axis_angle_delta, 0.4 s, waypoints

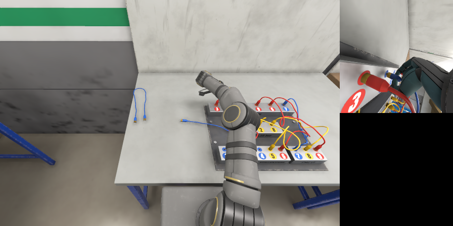R 574 -168 67, -57 -51 -65, 68 -73 -2, 2, tips 14 29 89, 15 48 92, 6 38 53. Base. Head 0 50. Camera 16 158 652, 64 0 -77, 0 -100 0

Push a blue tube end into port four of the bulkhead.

position: -0.2 0.4 -1.1; rotation: 0.85 0.38 0.36 0.7; gripper: 0.0; thumb: 0.5 2.6 -1.8; index: 0.7 -2.5 -2.2; middle: 0.0 0.0 0.0
base: -0.1 0.0 0.0
